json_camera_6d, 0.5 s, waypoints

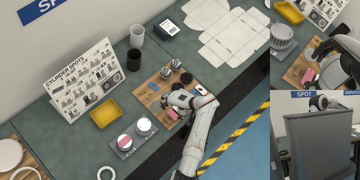R 201 115 1613, -6 46 89, -75 -61 27, 75, tips 21 18 177, 34 115 178, 9 115 178, -14 57 94, -30 56 84. Base. Camera 1566, 4 -45 -89
{"arm": {"position": [0.201, 0.115, 1.613], "rotation": [-0.661, 0.649, -0.378, -0.748, -0.607, 0.267], "gripper": 0.075, "thumb": [0.021, 0.018, 0.177], "index": [0.034, 0.115, 0.178], "middle": [0.009, 0.115, 0.178], "ring": [-0.014, 0.057, 0.094], "little": [-0.030, 0.056, 0.084]}, "base": [0.000, 0.000, 0.000]}

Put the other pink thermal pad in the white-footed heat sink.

{"arm": {"position": [0.214, 0.118, 1.639], "rotation": [-0.739, 0.590, -0.325, -0.672, -0.675, 0.304], "gripper": 0.075, "thumb": [0.021, 0.018, 0.177], "index": [0.034, 0.114, 0.178], "middle": [0.009, 0.115, 0.178], "ring": [-0.014, 0.057, 0.094], "little": [-0.030, 0.056, 0.084]}, "base": [0.000, 0.000, 0.000]}
